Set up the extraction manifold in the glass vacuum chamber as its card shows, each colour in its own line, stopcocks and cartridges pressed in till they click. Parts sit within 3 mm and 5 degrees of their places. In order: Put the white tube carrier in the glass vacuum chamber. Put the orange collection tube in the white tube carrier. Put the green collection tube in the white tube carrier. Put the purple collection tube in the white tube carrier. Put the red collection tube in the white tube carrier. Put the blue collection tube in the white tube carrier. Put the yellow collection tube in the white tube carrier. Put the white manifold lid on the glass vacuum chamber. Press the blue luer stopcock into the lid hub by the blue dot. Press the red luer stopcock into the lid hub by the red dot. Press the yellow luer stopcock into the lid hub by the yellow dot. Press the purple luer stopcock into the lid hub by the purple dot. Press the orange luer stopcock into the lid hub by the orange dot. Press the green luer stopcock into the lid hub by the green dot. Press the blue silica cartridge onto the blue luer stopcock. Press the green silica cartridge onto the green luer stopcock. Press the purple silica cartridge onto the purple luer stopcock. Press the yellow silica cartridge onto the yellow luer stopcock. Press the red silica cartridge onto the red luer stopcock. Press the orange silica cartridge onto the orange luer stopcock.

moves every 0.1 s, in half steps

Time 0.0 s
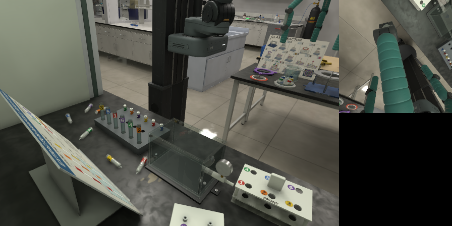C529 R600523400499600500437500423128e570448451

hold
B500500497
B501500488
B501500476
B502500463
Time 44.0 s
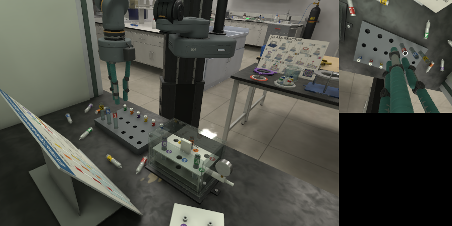C529 R458578420500600500408500460028e476455448

R461550540500512500500
R481550519
R495538505500502502500
R500520500
hold
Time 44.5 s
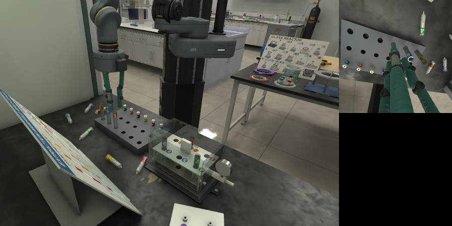C529 R453588425500600500406500466028e469461446

hold
R502514500
R504528499502500500500
R502534498
R500530498
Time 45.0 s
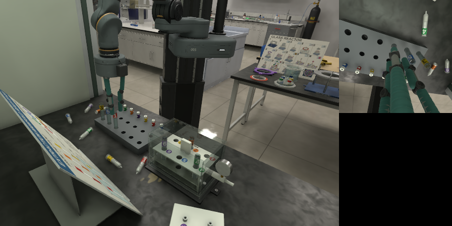C529 R453593425500600500406500466028e468465443

R500518500
hold
hold
R500500500500500500484
hold
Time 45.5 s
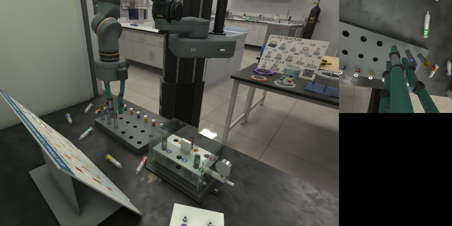C529 R453596425500600500406500466028e467467442

hold
hold
hold
hold
hold
hold
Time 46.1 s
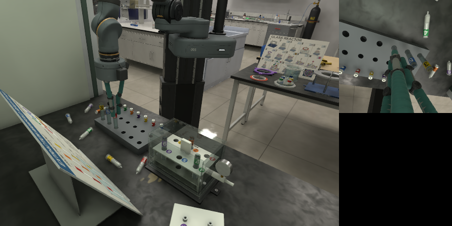C529 R453596425500600500406500466015e467467442

R500486500
R500470500
R502456502
R502444502
R500426500e525454545
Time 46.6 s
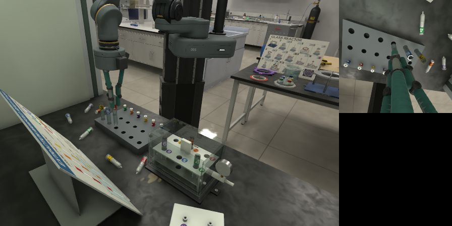C529 R453587425499600500406499466015e470460447

R500408500
R504398497500500498500
R513400492500502498500
R531412477502506498500
R551428464502510500500
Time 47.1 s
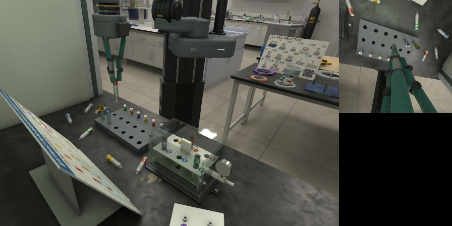C529 R458559422500600500405500469015e481447460

R571454449502514500500
R584478441502516500500
R588494439500516500500
R586502439500516498500
R586502441500516498500
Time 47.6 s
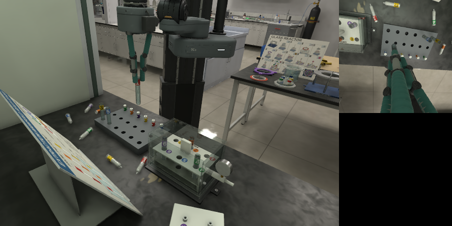C529 R480555407500600501401500483015e495446452

R586502441498516500500
R588502439498518500500
R588502441500518498500
R588500439500516498500
R586500439498516500500
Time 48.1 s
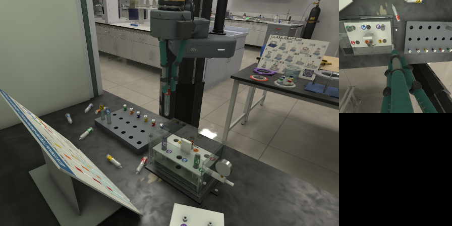C529 R504555390499600501400500499015e508448440

R586502441498516500500
R586502441498516498500
R586502439498516498500
R584504441498516500500
R573524449498514500500
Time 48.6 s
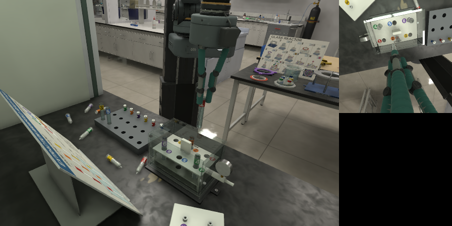C529 R527556374499600501401499515015e523454428

R557548459498512500500
R531568477
R509572493
R498560500
R496540501
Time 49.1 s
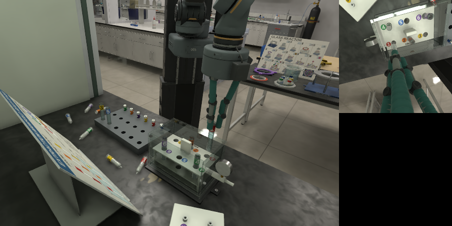C529 R533573370499600500402499519015e529463418

R498522500
hold
R498500502
hold
hold
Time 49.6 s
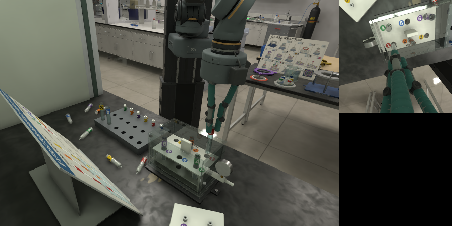C529 R533574371499600500402499519015e529464418

R500508502
R498520502
R498532500
R500542500
R500552500
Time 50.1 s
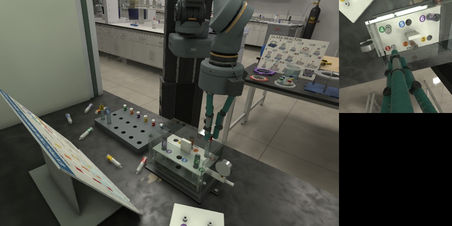C529 R533582371499600500402499519015e529468415

R500558498
R500546498
R500530500
hold
R500502500
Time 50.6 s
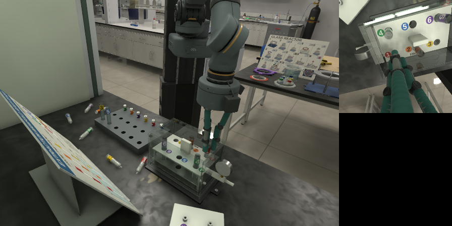C529 R533591371499600500402499519015e529474411

hold
hold
R500502500500500500510
R500500502500500500504
hold
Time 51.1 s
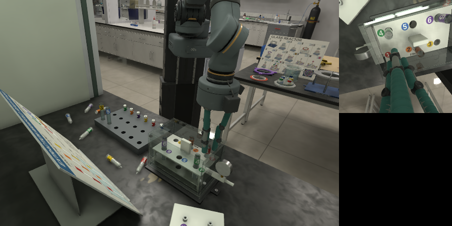C529 R533591371499600500402499519021e529474411

hold
hold
hold
hold
R500486498
R500470498
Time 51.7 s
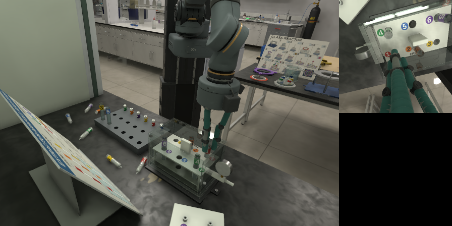C529 R533591371499600500402499519019e529473411

R500454500
R497446505500500500509
R478446517500502500500
R454454533500504500500
R430472548500506500500e447466540
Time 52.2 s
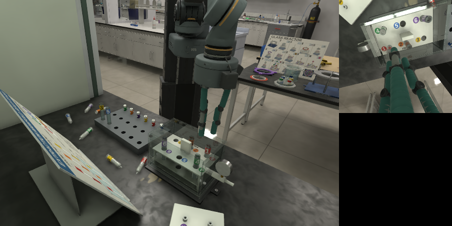C529 R528577374499600499402500520028e525463419

R416492559502508500500
R410502564502508500500
R410502564502508500500
R412502563502508500500
R410502564502508500500
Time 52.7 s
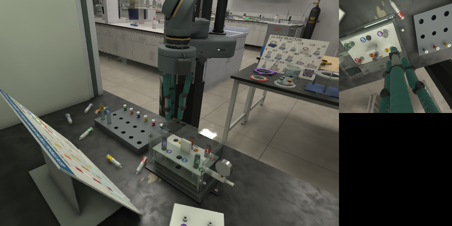C529 R505576391500600499404500527028e508457429

R410500562502508500500
R412500561502508500500
R412502563500508502500
R412502563500508502500
R412502563502508500500
